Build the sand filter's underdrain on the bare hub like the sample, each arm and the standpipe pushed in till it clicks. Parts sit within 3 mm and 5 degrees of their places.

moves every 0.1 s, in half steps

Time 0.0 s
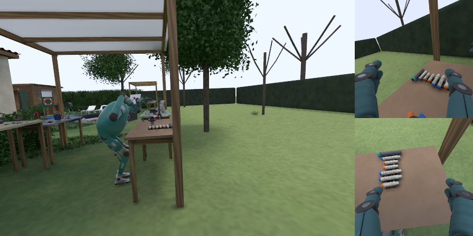C508 R378545747568573503504500400126t500425646i512574647m488574647e323559701 L387523871576508436436525427126t500575645i512426647m488426647e326565965

hold
R500496500 L500496500
R498482498500500498500e498488500 L498484500e500486498
R494464499502500496500e496474498 L498468500500500498500e498472496
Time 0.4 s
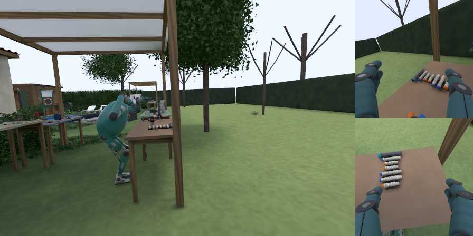C508 R378542747569572503504500400126t500425646i512574647m488574647e324558701 L387521871576507436436525427126t500575645i512426647m488426647e326563965

R492448497503500494500e498464498 L498454498e498460496
R488438497503500492500e500458498 L498450498e500454496
R488438497501500492500e500458498 L498450500e496454496
R492446497501500494500e500460498 L498458500502500500500e490458497
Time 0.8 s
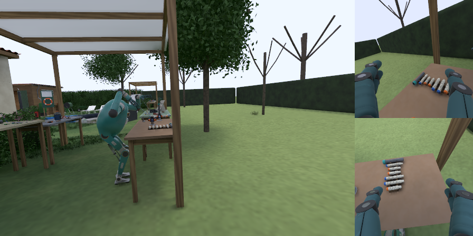C508 R376529746573568504504502400126t500425646i512574647m488574647e323549700 L387510871576507436436525427126t500575645i512426647m488426647e326554964

R506464501500500504500e512460501 L498458500e488456497
R514478502497500510500e520458502 L498458498e487458495
R512474503497500508500e514456502 L500456498500500498500e483456496
R504466502e496454498 L498454500e479454496
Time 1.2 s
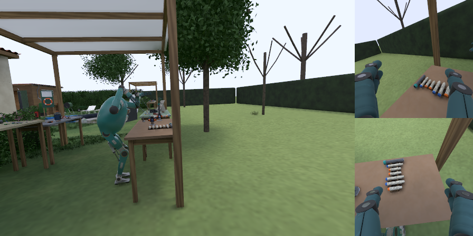C508 R378522746570572504504501400126t500425646i512574647m488574647e326540700 L386500870576506435436527428126t500575645i512426647m488426647e323544963

R498462500e475450493 L498458500e477456496
R498458500e467444490 L498456498e477454494
R498458500e471444491 L498458500e475454493
R500462500e477448492 L500460500e473456491
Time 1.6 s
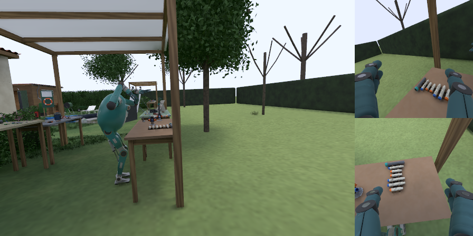C508 R377514746570572504504501400126t500425646i512574647m488574647e321529699 L386492870576506436437527428126t500575645i512426647m488426647e318534962

R502468500e481452492 L504468502e469460491
R504474500498500502500e479454492 L506478501500500502500e465464490
R506488501e483464494 L508496503498500504500e467480490
R506502501498500504500e496484498 L508508503498500504500
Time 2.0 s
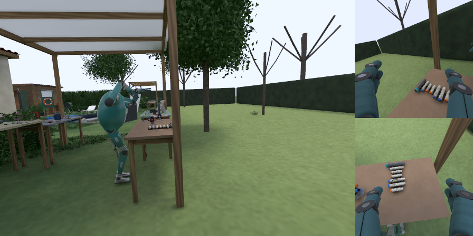C508 R378509747569573503504500400126t500425646i512574647m488574647e316519697 L387487871576507435436525428126t500575645i512426647m488426647e311527960

Re502498500 L506512503
hold
L498492498
hold
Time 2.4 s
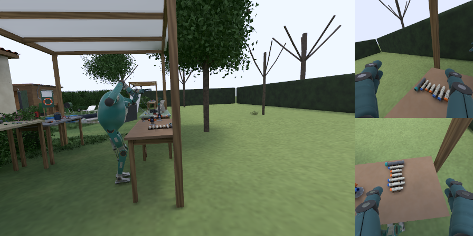C508 R379510747568574503504500400126t500425646i512574647m488574647e317519697 L388489871576508435436525427126t500575645i512426647m488426647e311528960

R498498500 B501501500
B505506499
B511514499
B518521498
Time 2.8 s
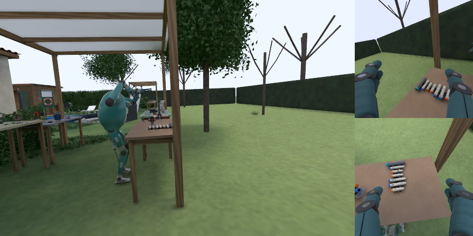C508 R379510749568573503504501400126t500425646i512574647m488574647e318519700 L389488873576508435436525428126t500575645i512426647m488426647e312527963

B523527497
B526531497
B527532497
B526531497
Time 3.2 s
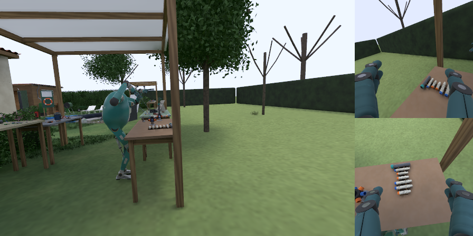C508 R386509766568573502503500400126t500425646i512574647m488574647e323519715 L397488890575508435435525428126t500575645i512426647m488426647e320527978

B523528497
B519523497
B514516498
B507509499
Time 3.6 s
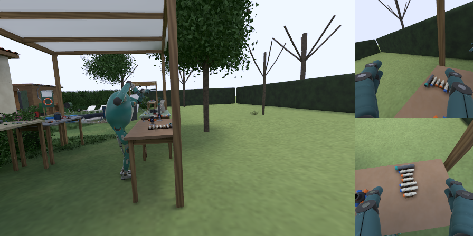C508 R390509776568574502502500400126t500425646i512574647m488574647e327519727 L402488900575508434434525429126t500575645i512426647m488426647e326527990

hold
hold
hold
hold
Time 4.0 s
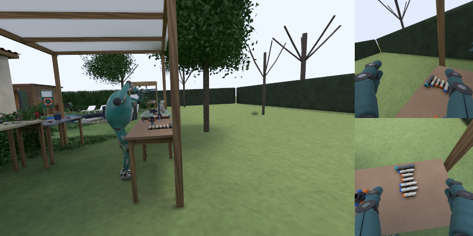C508 R390509776568573502502500400126t500425646i512574647m488574647e327519728 L401488899575508434434525429126t500575645i512426647m488426647e327527990

hold
hold
hold
hold
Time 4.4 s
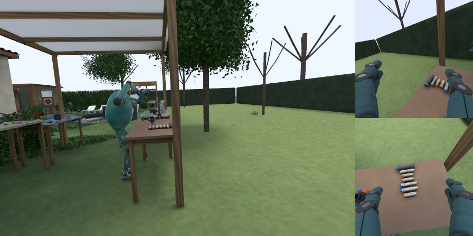C508 R390509776568573502502500400126t500425646i512574647m488574647e328519728 L402488900575508434434525429126t500575645i512426647m488426647e327527990

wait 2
L500500500 E506510
E518534
E533560
E540573
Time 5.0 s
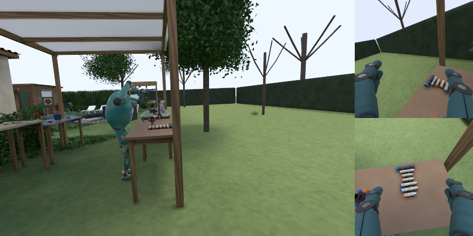C508 R390509776568573502502500400126t500425646i512574647m488574647e328519728 L402488900575508434434525429126t500575645i512426647m488426647e327527990

E535563
hold
hold
hold
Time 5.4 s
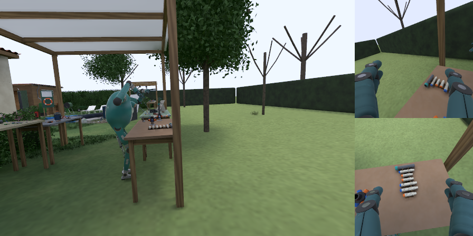C508 R390509776568573502502500400126t500425646i512574647m488574647e328519728 L402488900575508434434525429126t500575645i512426647m488426647e327527990

hold
hold
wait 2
R510510503500496502500t500507500i500493500m500493500e490498497
R520520503500490502500t500512500i500488500m500488500e478496495
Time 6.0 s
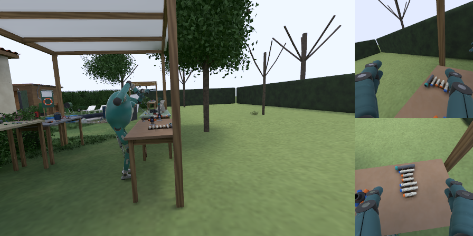C508 R391510776567574502503500400126t500427646i512572647m488572647e327519728 L402488900575508434434525429126t500575645i512426647m488426647e327527990

R526524503500484504500t500511500i500489500m500489500e480506497
R530526506500480504500t500509499i500490499m500490499e492512502
R536532508498476504500t500507500i500489500m500489500
R540538508496470504500t500506500i500489500m500489500
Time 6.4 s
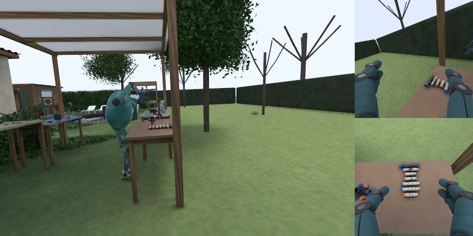C508 R397516778564576511518500402100t500440646i512557647m488557647e324520727 L402488900575507434434525429126t500575645i512426647m488426647e327527990

R540546510492466504500t500506500i500488500m500488500
R539552514490466499500t500507500i500489500m500489500
R537560516486466497500t500507500i500489500m500489500
R533566518482466497500t500508500i500488500m500488500
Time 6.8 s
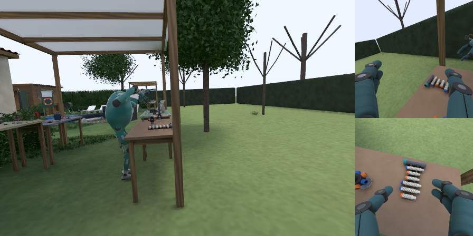C508 R406527781559578521542493410079t500448646i512544647m488544647e325523728 L402488900575508434434525429126t500575645i512426647m488426647e327527990

R525568517480466497500t500508500i500488500m500488500
R517570517478468497500t500509500i500488500m500488500
R511572519476468499500t500509500i500488500m500488500
R505574518476468499500t500509500i500495500m500495500
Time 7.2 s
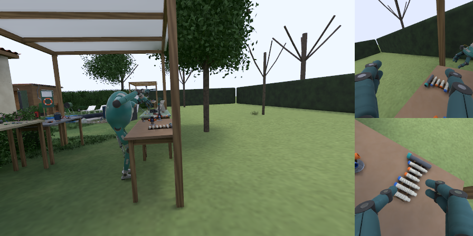C508 R410540785556580523560480422058t500456646i512532647m488532647e325525728 L402488900575508434434525429126t500575645i512426647m488426647e327527990

R499574516476470499500t500512500i500495500m500495500
R493572514474470499500t500512500
R489570511474470501500t500503499i500496499m500496499
R485570511474470503500t500514496i500487497m500487497
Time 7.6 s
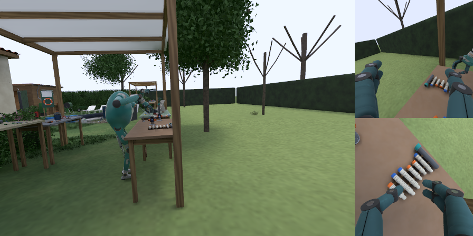C508 R409558788551584519577466446038t500470646i512525647m488525647e325524728 L402488900575508434434525429126t500575645i512426647m488426647e327527990

R483568509474470505500t500505499i500497499m500497499e510480499
R484566507474472505500t500515497i500491498m500491498e512476497
R482564503476472507500t500498502i500506502m500506502
R482562503475470509500i500506501m500506501e520496503
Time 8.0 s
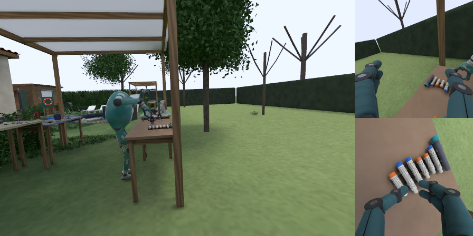C508 R405573790544589513587461471020t500480644i512518645m488518645e328520728 L402488900575508434434525429126t500575645i512426647m488426647e327527990

R484556501477470511500e524500505
R486552499479472513500
R488546497481474515500
R490540497483476515500
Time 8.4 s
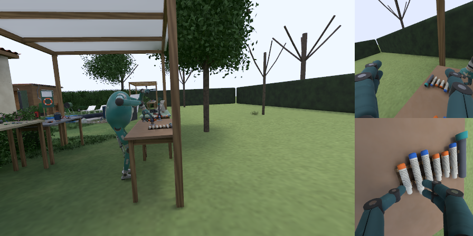C508 R401584790534594507594466497033t500474646i512525646m488525646e334519729 L402488900575508434434525429126t500575645i512426647m488426647e327527990

R492536498487480513500
R494534498491482512500
R496530498494488508500
R496526500496492506500
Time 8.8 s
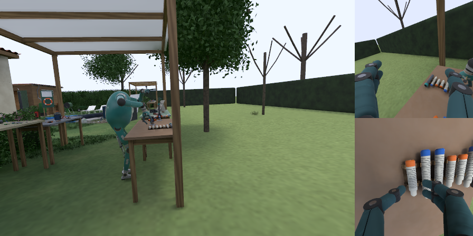C508 R400592789525597504596474512033t500474646i512525646m488525646e338521731 L402488900575508434434525429126t500575645i512426647m488426647e327527990

R498516500
hold
hold
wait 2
R502510504
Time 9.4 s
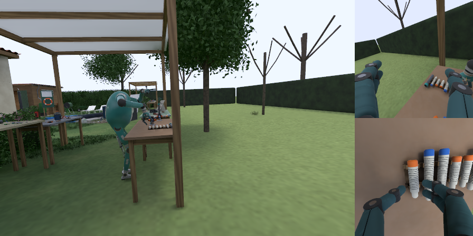C508 R400594789524597503596476513033t500474646i512525646m488525646e339522731 L402488900575508434434525429126t500575645i512426647m488426647e327527990

R506520508500498500500
R507530510
R507534510500498500500
R508534506
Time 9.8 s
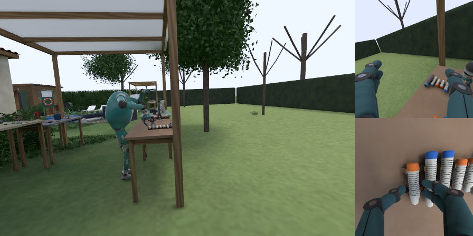C508 R401599791524597504596476515033t500474646i512525646m488525646e340528733 L402488900575508434434525429126t500575645i512426647m488426647e327527990

R506528502
R504522500
R502516500
R502512500
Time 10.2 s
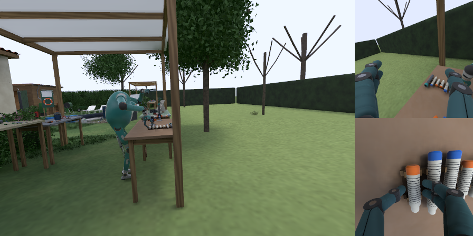C508 R402604792524597504596476515033t500474646i512525646m488525646e340532734 L402488900575508434434525429126t500575645i512426647m488426647e327527990

R500508500
hold
hold
hold
Rt500505500i500496500m500496500
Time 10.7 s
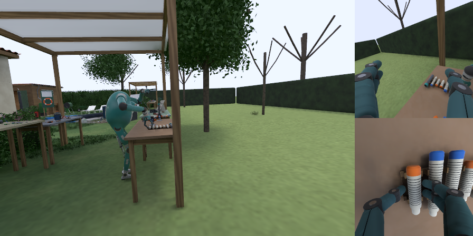C508 R402605792524597504596476515033t500474646i512525646m488525646e340533734 L402488900575508434434525429126t500575645i512426647m488426647e327527990

hold
Rt500506499i500496500m500496500
Rt500506499i500496500m500496500
Rt500505500i500496500m500501500
Rt500505498i500496499m500496499
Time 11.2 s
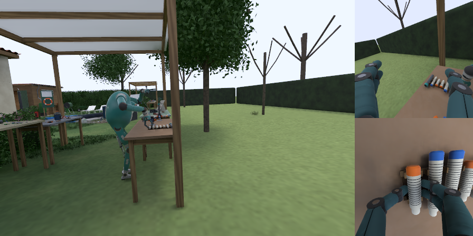C508 R402605792524597504596476515024t500480645i512521647m488521647e340533734 L402488900575508434434525429126t500575645i512426647m488426647e327527990

Rt500519492i500485495m500484495
Rt500530483i500475489m500474489
R502488500t500533480i500472487m500472487
R502466502t500534480i500471487m500471487
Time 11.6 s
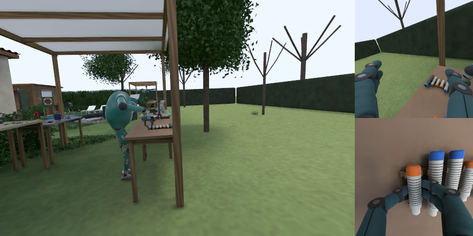C508 R402605792524597504596476515020t500483644i512520646m488520646e340532734 L402488900575508434434525429126t500575645i512426647m488426647e327527990

R502454506504504498500t500533481
R505454516512510493500
R509458527523516487500
R510464533531524486500
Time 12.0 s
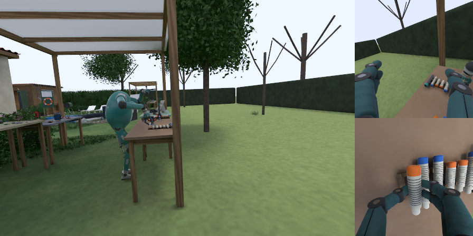C508 R403595795529595510595470506019t500483644i512520646m488520646e339528732 L402488900575508434434525429126t500575645i512426647m488426647e327527990

R514470539539530486500
R516474545543534486500
R519476549545536490500
R521476555548536495500
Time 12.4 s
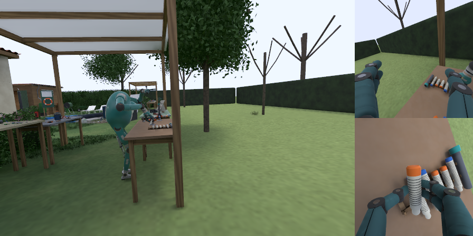C508 R406589803541587527591465478019t500483644i512520646m488520646e332536733 L402488900575508434434525429126t500575645i512426647m488426647e327527990

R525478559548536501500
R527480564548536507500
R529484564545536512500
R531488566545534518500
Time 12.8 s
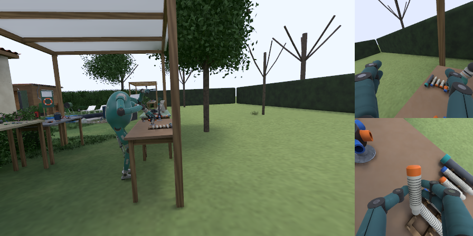C508 R413584818548575545579485441019t500483644i512520646m488520646e332551740 L402488900575508434434525429126t500575645i512426647m488426647e327527990

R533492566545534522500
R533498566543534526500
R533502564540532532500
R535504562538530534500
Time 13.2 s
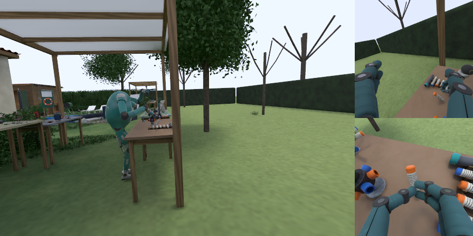C508 R419582831547569555564516425000t500497638i512509642m488509642e338564753 L402488900575508434434525429126t500575645i512426647m488426647e327527990

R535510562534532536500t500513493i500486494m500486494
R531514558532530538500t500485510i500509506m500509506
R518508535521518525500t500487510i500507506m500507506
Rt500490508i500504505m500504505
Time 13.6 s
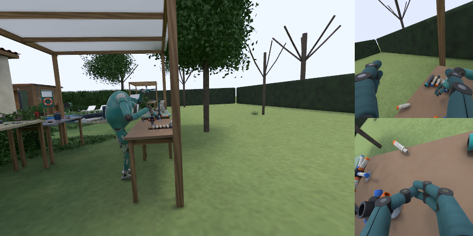C508 R426584844541566563538550422000t500500639i512506643m488506643e345571765 L402488900575508434434525429126t500575645i512426647m488426647e327527990

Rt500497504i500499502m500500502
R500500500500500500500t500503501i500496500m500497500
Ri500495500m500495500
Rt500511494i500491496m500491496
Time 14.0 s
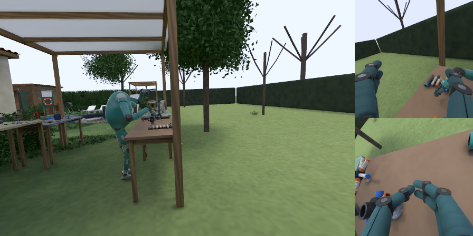C508 R426584844541566563537551422000t500494645i512507646m488508646e345571766 L402488900575508434434525429126t500575645i512426647m488426647e327527990

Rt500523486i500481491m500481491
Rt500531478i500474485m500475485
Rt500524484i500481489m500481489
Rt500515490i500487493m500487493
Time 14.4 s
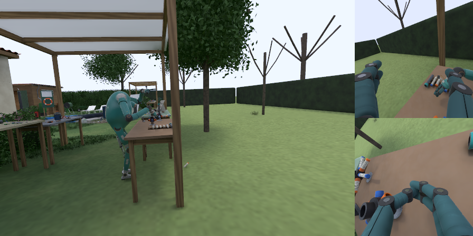C508 R426584844541566563537551422000t500502641i512500644m488501644e345571766 L402488900575508434434525429126t500575645i512426647m488426647e327527990

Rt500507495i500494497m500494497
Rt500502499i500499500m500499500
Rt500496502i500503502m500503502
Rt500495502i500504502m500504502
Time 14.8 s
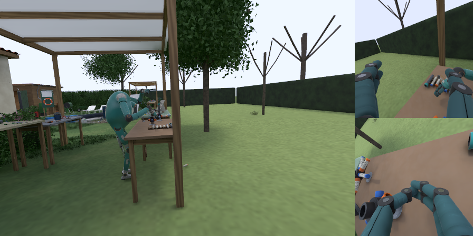C508 R426584844541566563537551422000t500500642i512502645m488503645e345571766 L402488900575508434434525429126t500575645i512426647m488426647e327527990

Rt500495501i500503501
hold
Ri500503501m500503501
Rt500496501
